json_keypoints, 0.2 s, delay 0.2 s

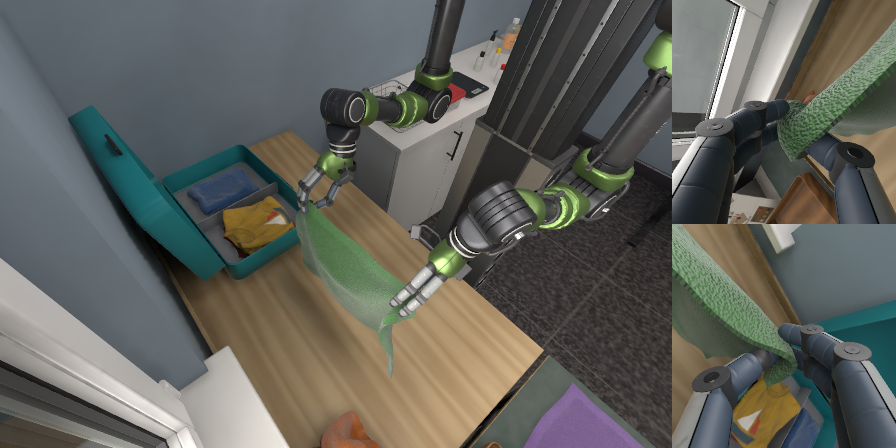R 506 -155 343, 76 5 -65, 61 -40 69, 0, tips 0 -6 145, 12 4 146, -12 5 147. L 512 161 364, 80 -3 -60, -58 -34 -74, 0, tips 0 5 145, 12 -4 146, -12 -8 147. Base. Camera 802 310 942, -41 -49 -77, -79 61 3
{"right": {"points": [415.2, -160.4, 420.8, 500.3, -150.7, 336.1, 512.5, -158.6, 349.8], "thumb": [0.0, -6.0, 145.3], "index": [11.5, 3.9, 146.2], "middle": [-11.5, 5.1, 146.8]}, "left": {"points": [416.7, 164.1, 436.8, 506.6, 157.4, 357.0, 518.1, 164.2, 371.9], "thumb": [0.0, 5.4, 145.4], "index": [11.5, -4.2, 146.1], "middle": [-11.5, -7.9, 147.1]}, "base": [0.0, 0.0, 0.000]}

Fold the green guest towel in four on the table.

{"right": {"points": [419.7, -160.6, 424.2, 505.6, -157.0, 339.9, 517.5, -164.5, 354.1], "thumb": [0.0, 27.9, 121.0], "index": [11.5, -21.8, 130.1], "middle": [-11.5, -21.7, 130.9]}, "left": {"points": [418.3, 163.5, 423.8, 504.1, 159.8, 339.4, 516.1, 167.4, 353.6], "thumb": [0.0, -28.0, 121.7], "index": [11.5, 20.5, 130.8], "middle": [-11.5, 20.8, 130.7]}, "base": [0.0, 0.1, 0.000]}
